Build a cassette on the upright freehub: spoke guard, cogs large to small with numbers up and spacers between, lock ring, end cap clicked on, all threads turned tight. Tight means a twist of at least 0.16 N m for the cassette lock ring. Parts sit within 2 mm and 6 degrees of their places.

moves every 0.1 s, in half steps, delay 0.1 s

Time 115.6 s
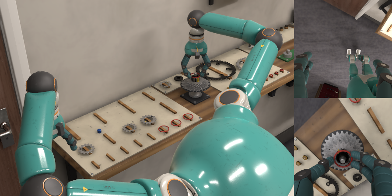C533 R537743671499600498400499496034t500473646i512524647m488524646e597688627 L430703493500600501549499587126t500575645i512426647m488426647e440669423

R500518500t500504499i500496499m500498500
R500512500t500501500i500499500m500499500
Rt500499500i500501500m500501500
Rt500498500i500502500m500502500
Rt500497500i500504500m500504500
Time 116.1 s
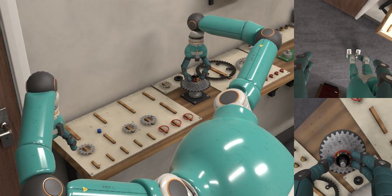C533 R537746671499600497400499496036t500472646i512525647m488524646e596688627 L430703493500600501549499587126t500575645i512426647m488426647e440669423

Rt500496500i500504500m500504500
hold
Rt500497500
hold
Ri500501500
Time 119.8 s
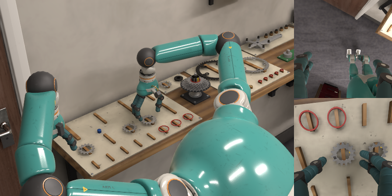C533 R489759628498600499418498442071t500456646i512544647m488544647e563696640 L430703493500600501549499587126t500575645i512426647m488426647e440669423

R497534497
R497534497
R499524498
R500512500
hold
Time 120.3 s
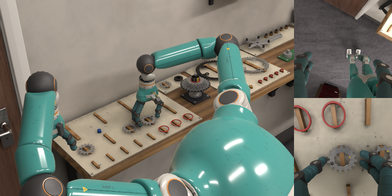C533 R488765627498600499418498442071t500456646i512544647m488544647e562697640 L430703493500600501549499587126t500575645i512426647m488426647e440669423

R501504502
Rt500504500i500496500m500496500
Rt500505500i500495500m500495500
Rt500505500
Rt500505500i500495500m500495500
Rt500505500i500495500m500495500
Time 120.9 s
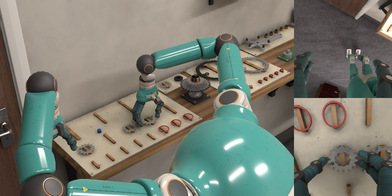C533 R488765627499600500418499442066t500457645i512540647m488540647e562698640 L430703493500600501549499587126t500575645i512426647m488426647e440669423

Rt500505500i500495500m500495500
Rt500501500i500495500m500495500
Rt500499500i500495500m500495500
Ri500495500m500500499
Rt500502500i500499500m500499500
Rt500506499i500498499m500497499
Rt500510499i500495499m500494499
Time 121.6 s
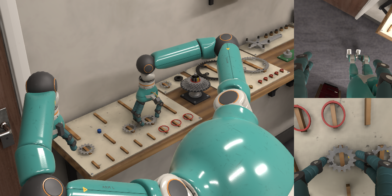C533 R488765627498600499418498442061t500457645i512534647m488535646e562698640 L430703493500600501549499587126t500575645i512426647m488426647e440669423

Ri500494499
R500502500i500494499m500494499
R500500500
R500496500
R500494500
hold
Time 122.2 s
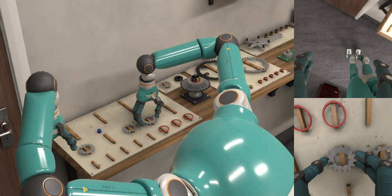C533 R488765627499600499418498442058t500459645i512534647m488534646e562697640 L430703493500600501549499587126t500575645i512426647m488426647e440669423

R500498500
hold
hold
R500494500
R500486500500498500500
R503472503500496500500
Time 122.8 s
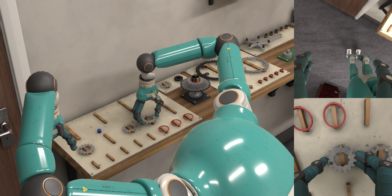C533 R488763627498600499419498442058t500459645i512534647m488534646e562697640 L430703493500600501549499587126t500575645i512426647m488426647e440669423

R510460508500492500500
R529454524500478500500
R547452540500464500500
R560448554500454500500
R567444559502448499500
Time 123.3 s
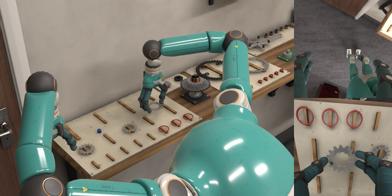C533 R496752634498600499432498426058t500459645i512534647m488534646e569694638 L430703493500600501549499587126t500575645i512426647m488426647e440669423

R572444561502446499500
R573446563502444499500
R574454565502442499500
R577464566502440499500
R580476569501438497500e544498480
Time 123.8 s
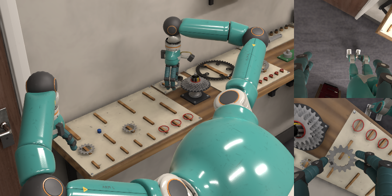C533 R516738651499600499478499402058t500459645i512534647m488534646e586689632 L430703493500600501549499587126t500575645i512426647m488426647e440669423

R581488571501436497500e539498480
R577500568502436499500e534500482
R573512563502444499500e527496483
R545526541502464499500e517498490
R516536517502484499500
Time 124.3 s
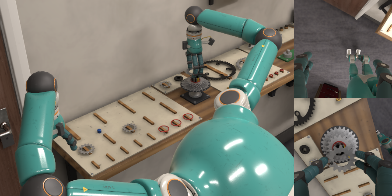C533 R537737669500600499531499405058t500459645i512534647m488534646e596688627 L430703493500600501549499587126t500575645i512426647m488426647e440669423

R502526504
hold
hold
hold
R497504499
R497508499502500499500
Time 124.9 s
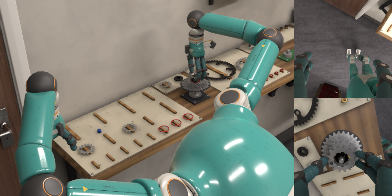C533 R538742670500600500535500406058t500459645i512534647m488534646e598688626 L430703493500600501549499587126t500575645i512426647m488426647e440669423

R500512500
R500512500
R500514500
R500514500t500506500i500495500m500495500
R500510500t500502500i500498500m500498500
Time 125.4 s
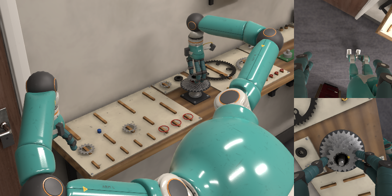C533 R537745670501600501535500406058t500459645i512534647m488534646e598688626 L430703493500600501549499587126t500575645i512426647m488426647e440669423

Rt500499500i500501500m500501500
Rt500498500i500502500m500502500
Rt500497500i500504500m500504500
Rt500496500i500504500m500504500
Rt500498500i500506500m500506500
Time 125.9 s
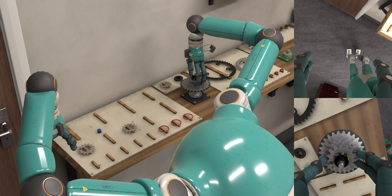C533 R537746670501600501535500406062t500457645i512536647m488536646e598688626 L430703493500600501549499587126t500575645i512426647m488426647e440669423

Rt500501500
hold
hold
R500472500m500501500
R497448495500506500500t500504500i500496500m500496500
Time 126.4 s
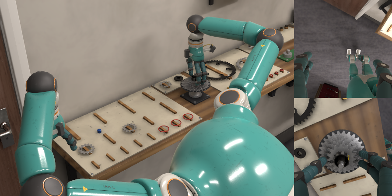C533 R537746670501600501535500406069t500456645i512542647m488541646e598688626 L430703493500600501549499587126t500575645i512426647m488426647e440669423

R483448468500528500500t500511500i500490500m500490500
R466460441498554501500t500507500i500495500m500495500
R453480422498572501500t500502500
R447500412500582500500t500502500i500498500m500498500
R445514409498586501500t500512498i500490498m500490499
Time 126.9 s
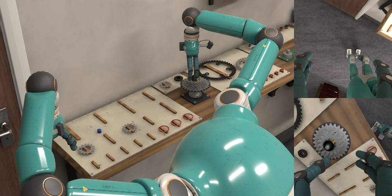C533 R531735659500600501500501400055t500464645i512536647m488535647e597687626 L430703493500600501549499587126t500575645i512426647m488426647e440669423

R448524410498588501500t500503500i500496500m500497500
R448534411498586501500t500507499i500494499m500494499
R448540411498584501500t500497501i500502501m500501501
R449544413496584502500
R447544414496582502500
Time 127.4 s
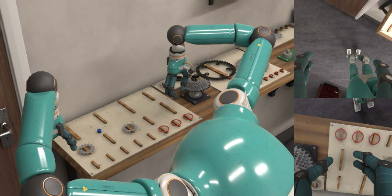C533 R516742634500600501429501430042t500470645i512529646m488529646e590687630 L430703493500600501549499587126t500575645i512426647m488426647e440669423

R447544414498582501500i500501500m500501500
R452544419498578501500
R468546444498556501500
R484544470499530503500
R495528489
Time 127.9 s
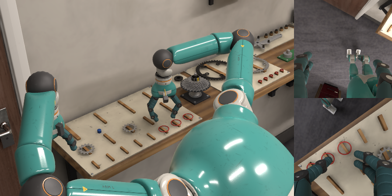C533 R503755613500600500400500491047t500468645i512531647m488531647e574693637 L429703493500600501549499587126t500575645i512426647m488426647e440669423

hold
R500500500
hold
R500502500
R500518500e497496499
R499532498
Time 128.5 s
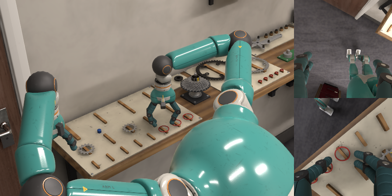C533 R503758611498600500400498496047t500468645i512531647m488531647e573694638 L430703493500600501549499587126t500575645i512426647m488426647e440669423

R499530498
R502526499
R500512500500502500500
hold
hold
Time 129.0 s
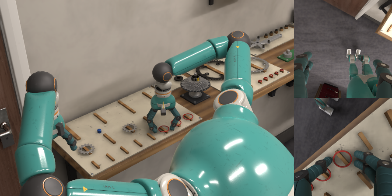C533 R503765611499600500400499496047t500468645i512531647m488531647e572694638 L430703493500600501549499587126t500575645i512426647m488426647e440669423

R500502500t500504500i500496500m500496500
Rt500505500i500495500m500495500
Ri500495500m500495500
Rt500505500i500495500m500495500
Rt500505500i500495500m500495500
Rt500505500i500495500m500495500
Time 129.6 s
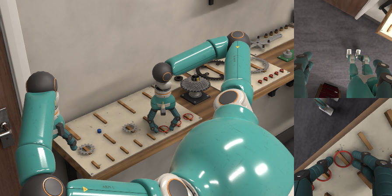C533 R503765611499600500400499496039t500471645i512526647m488526647e572694638 L430703493500600501549499587126t500575645i512426647m488426647e440669423

Rt500501500i500495500m500495500
Rt500504499i500498499m500498499
Rt500507498i500496499m500496499
Rt500509497i500496498m500496498
Rt500509498i500495499m500495499
R500498500
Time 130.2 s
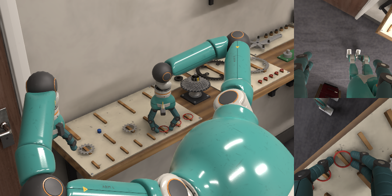C533 R503765611499600500400499496034t500473645i512524647m488523647e572694638 L430703493500600501549499587126t500575645i512426647m488426647e440669423

R500494500
R498494501m500494498
hold
hold
hold
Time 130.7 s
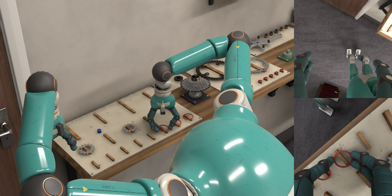C533 R502764611499600500400499496034t500473645i512524647m488523647e572694638 L430703493500600501549499587126t500575645i512426647m488426647e440669423

R505474506
R512448517
R526440543
R541446569
R549450583498500501500
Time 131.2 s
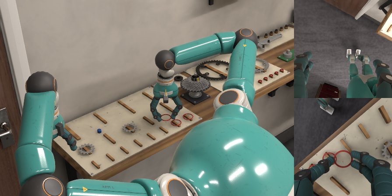C533 R506754618498600500400498497034t500473645i512524647m488523646e578691636 L429703493500600501549499587126t500575645i512426647m488426647e440669423

R551450587
R550452585
R550454585499500498500e537498481
R551458587e528500485
R550462589500498500500
